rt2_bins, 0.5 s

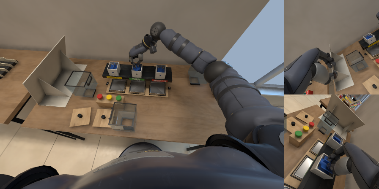R 604 -56 955, -1 1 -100, 23 97 0, 0, tips 15 41 123, 23 53 125, 6 53 125, -10 43 57, -20 38 54. L 399 410 1176, 25 -4 -97, -95 16 -25, 16, tips 15 -31 124, 24 -62 125, 7 -62 125, -9 -40 66, -21 -39 60. Base. Camera 118 -11 1406, 52 -8 -85, -16 -99 0

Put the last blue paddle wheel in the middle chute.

0 129 128 115 128 128 128 255 128 128 128 128 128 128 128 128 128 128 128 128 128 128 128 128 128 128 128 128 128 212 128 128 128 128 128 128 128 128 128 128 128 128 128 128 128 128 128 128
